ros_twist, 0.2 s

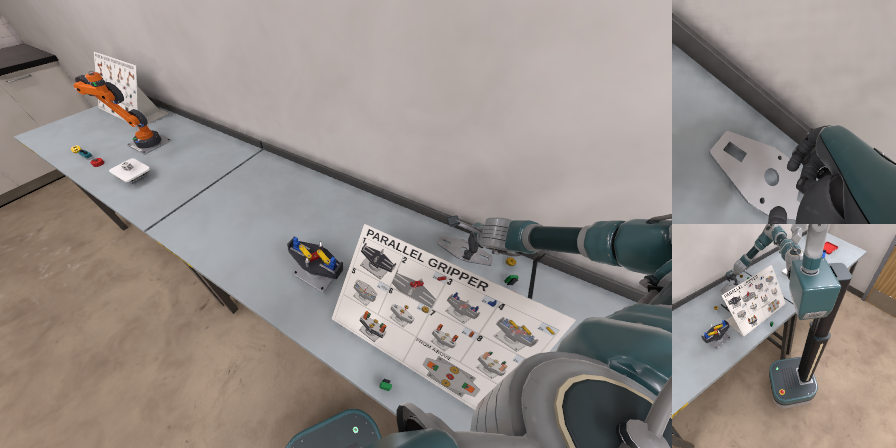R 406 -589 852, 0 1 -100, 64 -77 -1, 24, tips 17 20 106, 16 74 108, 6 44 74, -10 40 66, -22 40 59. Base. Camera 124 -35 1515, 61 -23 -76, -36 -93 0

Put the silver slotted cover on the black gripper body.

twist: {linear: {x: 0.002, y: 0.000, z: -0.015}, angular: {x: 0.02, y: 0.02, z: 0.01}}
gripper: {position: 0.024}
thumb: {thumb_x: 0.000, thumb_y: 0.000, thumb_z: 0.000}
index: {index_x: 0.000, index_y: 0.000, index_z: 0.000}
middle: {middle_x: 0.000, middle_y: 0.000, middle_z: 0.000}
ring: {ring_x: 0.000, ring_y: 0.000, ring_z: 0.000}
little: {little_x: 0.000, little_y: 0.000, little_z: 0.000}
cmd_vel: {linear: {x: 0.000, y: 0.000}, angular: {z: 0.00}}
